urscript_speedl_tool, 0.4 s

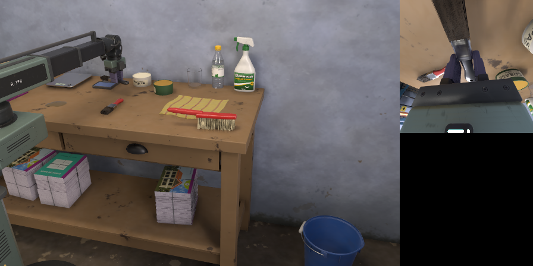R -422 565 1730, -1 100 0, 54 0 84, 27. Base. Camera 1525, -1 45 89, 100 2 0

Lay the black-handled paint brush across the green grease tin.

speedl(in_tool([-0.226, 0.153, 0.000, -0.01, 0.00, 0.23]), a=5)
rq_move(255)
set_base([0.000, 0.000, 0.000])
